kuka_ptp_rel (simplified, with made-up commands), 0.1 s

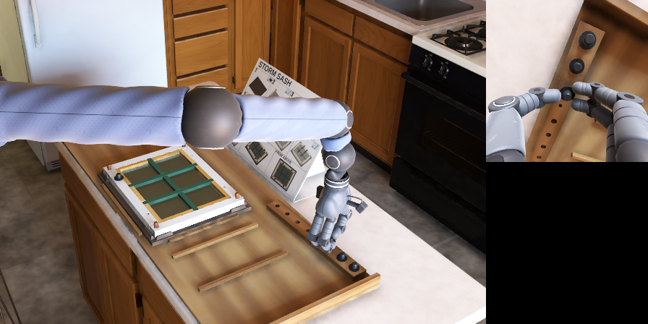R joints 98 46 -124 69 -66 14 -84, 883 -565 50, 0 0 -100, -95 -30 0, 17, tips 0 -21 158, 15 18 161, -15 18 160. Torso joints 845. Base. Camera -61 -1521 1150, 48 69 -54, 82 -57 1

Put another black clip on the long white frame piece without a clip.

PTP_REL {A1 0.55, A2 -0.08, A3 0.66, A4 2.28, A5 -0.62, A6 -0.84, A7 2.02}
GRIP(2.3)
SET_base({forward 0.0, left 0.1, turn_left 0.04})
